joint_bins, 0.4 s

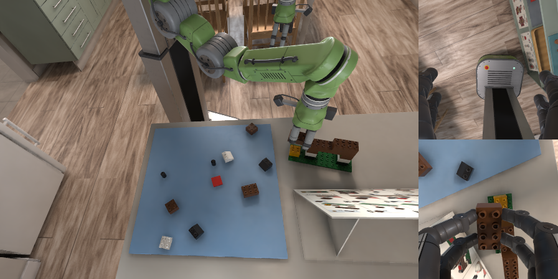R joints 16 14 35 65 114 155 6, 545 -337 1005, -1 0 -100, -2 100 0, 25, tips 18 -19 145, 18 22 146, -18 21 146, -18 -19 145. L joints -15 -47 81 76 125 141 -129, 370 118 987, 0 0 -100, 0 -100 0, 126, tips 18 74 147, 18 -74 147, -18 -74 147, -18 74 147. Torso joints 819. Base. Camera 526 -744 1565, -33 46 -83, 90 42 -13

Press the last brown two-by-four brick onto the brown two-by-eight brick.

110 171 90 108 155 94 153 20 128 128 128 128 128 128 128 128 128 128 128 128 128 127 128 129 128 128 128 255 128 128 128 128 128 128 128 128 128 128 128 128 128 128 128 128
